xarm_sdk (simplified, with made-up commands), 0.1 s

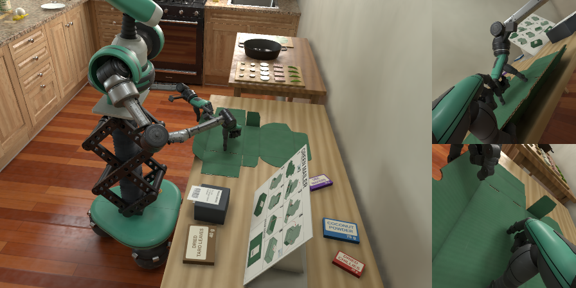R 491 -50 13, 2 0 -100, 20 98 1, 73, tips 14 -14 122, 13 104 123, 6 44 74, -10 40 66, -22 39 60. L 373 42 54, 44 -37 -82, -62 53 -58, 36, tips 18 -11 110, 15 -80 111, 6 -44 75, -10 -40 66, -21 -39 60. Base. Camera 519 -1400 935, -5 82 -57, 99 10 5
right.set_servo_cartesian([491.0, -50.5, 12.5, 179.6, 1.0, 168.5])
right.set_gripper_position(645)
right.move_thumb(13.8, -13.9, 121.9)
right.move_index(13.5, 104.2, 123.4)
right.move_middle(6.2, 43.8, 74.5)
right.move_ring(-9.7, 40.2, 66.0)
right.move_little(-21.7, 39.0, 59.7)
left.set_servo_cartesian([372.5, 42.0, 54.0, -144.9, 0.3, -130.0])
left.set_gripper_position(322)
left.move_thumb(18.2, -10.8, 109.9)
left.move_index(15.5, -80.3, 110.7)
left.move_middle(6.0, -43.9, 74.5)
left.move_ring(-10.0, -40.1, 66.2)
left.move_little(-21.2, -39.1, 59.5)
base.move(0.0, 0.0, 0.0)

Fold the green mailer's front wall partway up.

right.set_servo_cartesian([488.9, -53.5, -1.5, 180.2, 0.4, 168.8])
right.set_gripper_position(516)
right.move_thumb(12.1, -7.4, 122.5)
right.move_index(16.6, 91.7, 127.4)
right.move_middle(6.2, 44.0, 74.2)
right.move_ring(-9.2, 40.3, 66.1)
right.move_little(-21.3, 38.5, 59.4)
left.set_servo_cartesian([407.9, 41.0, 68.8, -144.8, 0.4, -130.0])
left.set_gripper_position(293)
left.move_thumb(14.9, -14.4, 108.3)
left.move_index(15.5, -80.8, 110.8)
left.move_middle(6.1, -44.1, 74.2)
left.move_ring(-10.0, -40.1, 66.6)
left.move_little(-20.9, -39.1, 59.5)
base.move(0.1, -0.1, 0.0)
